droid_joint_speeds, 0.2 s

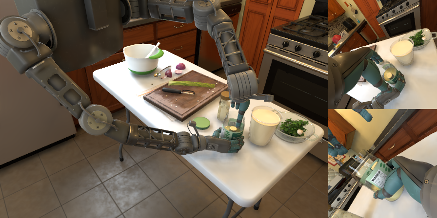R joints 35 -8 -70 41 52 19 70, 570 231 831, 13 98 -13, 99 -13 -1, 72, tips 16 4 124, 21 90 125, 4 91 125, -12 93 122. L joints 94 14 -115 64 88 -106 158, 594 185 972, 2 5 -100, 33 -94 -4, 87, tips 15 5 124, 21 -97 125, 4 -98 125, -13 -100 122. Torso joints 473. Base. Camera 785 -535 1517, -48 64 -60, 80 60 0

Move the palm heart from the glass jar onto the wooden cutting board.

[0.00, 0.00, 0.00, 0.00, 0.00, 0.00, 0.01, 0.41, 0.000, 0.000, 0.000, 0.000, 0.000, 0.000, 0.000, 0.000, 0.000, 0.000, 0.000, 0.000, -0.23, -0.03, -0.02, -0.14, -0.12, 0.18, 0.01, 0.18, 0.001, -0.015, 0.001, 0.000, 0.010, 0.000, 0.000, 0.014, 0.000, 0.000, 0.011, 0.000, 0.000, 0.000, 0.000, 0.00]
